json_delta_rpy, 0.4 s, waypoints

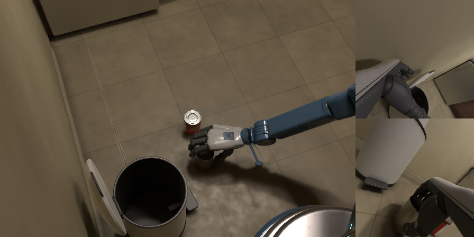R 597 -306 88, 37 16 -92, 84 37 40, 92, tips 22 11 176, 29 126 178, 6 122 178, -18 123 173, -39 122 155. L 549 232 625, 33 -88 -33, -86 -43 27, 136, tips 21 15 175, 30 -148 177, 6 -149 178, -18 -150 173, -40 -147 146. Camera 395 388 1734, 20 -43 -88, -90 -43 0

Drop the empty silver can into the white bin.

{"right": {"position": {"x": 1.0, "y": -0.6, "z": -13.3}, "rotation": {"roll": -0.4, "pitch": 0.0, "yaw": 0.0}, "grip": 0.57, "thumb": {"thumb_x": 0.0, "thumb_y": 8.1, "thumb_z": 0.0}, "index": {"index_x": 0.0, "index_y": -6.5, "index_z": 0.0}, "middle": {"middle_x": 0.0, "middle_y": -8.3, "middle_z": 0.0}, "ring": {"ring_x": 0.0, "ring_y": -8.3, "ring_z": 0.0}, "little": {"little_x": 0.1, "little_y": -8.0, "little_z": 0.0}}, "left": {"position": {"x": -0.5, "y": 0.4, "z": -0.3}, "rotation": {"roll": -0.1, "pitch": 0.0, "yaw": 0.0}}}
